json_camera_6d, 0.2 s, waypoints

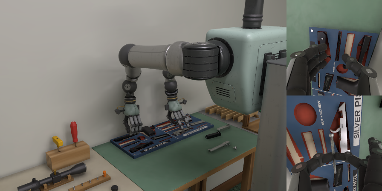R 187 168 1653, 14 97 20, 57 9 -82, 0, tips 0 -11 128, 23 82 144, 0 6 130, -23 84 143. L -62 184 1482, 3 99 13, -61 -8 79, 34, tips 0 27 145, 23 -25 146, 0 -25 146, -23 -25 147. Base. Camera 739, 0 -95 -32
{"right": {"position": [0.187, 0.168, 1.653], "rotation": [0.808, -0.230, 0.542, 0.572, 0.087, -0.816], "gripper": 0.000, "thumb": [0.000, -0.011, 0.128], "index": [0.023, 0.082, 0.144], "middle": [0.000, 0.006, 0.130], "ring": [-0.023, 0.084, 0.143]}, "left": {"position": [-0.062, 0.184, 1.482], "rotation": [-0.789, 0.109, -0.604, -0.613, -0.085, 0.786], "gripper": 0.034, "thumb": [0.000, 0.027, 0.145], "index": [0.023, -0.025, 0.146], "middle": [0.000, -0.025, 0.146], "ring": [-0.023, -0.025, 0.147]}, "base": [0.000, 0.000, 0.000]}

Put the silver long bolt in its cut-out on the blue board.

{"right": {"position": [0.177, 0.180, 1.676], "rotation": [0.802, -0.236, 0.549, 0.580, 0.088, -0.810], "gripper": 0.000, "thumb": [0.000, -0.008, 0.126], "index": [0.023, 0.082, 0.144], "middle": [0.000, 0.001, 0.127], "ring": [-0.023, 0.089, 0.140]}, "left": {"position": [-0.062, 0.184, 1.482], "rotation": [-0.790, 0.109, -0.604, -0.613, -0.084, 0.786], "gripper": 0.034, "thumb": [0.000, 0.026, 0.144], "index": [0.023, -0.025, 0.147], "middle": [0.000, -0.025, 0.147], "ring": [-0.023, -0.025, 0.147]}, "base": [0.000, 0.000, 0.000]}
